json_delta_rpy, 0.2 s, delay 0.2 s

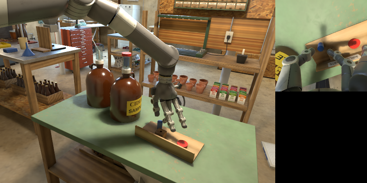R 739 -149 80, 0 -1 -100, -26 -96 1, 39, tips 0 -32 176, 30 124 157, 0 30 178, -30 125 157. Base. Camera 121 -600 538, 65 64 -41, 72 -69 4

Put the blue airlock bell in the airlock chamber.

{"arm": {"position": {"x": -0.3, "y": -0.4, "z": -9.7}, "grip": 0.26}}
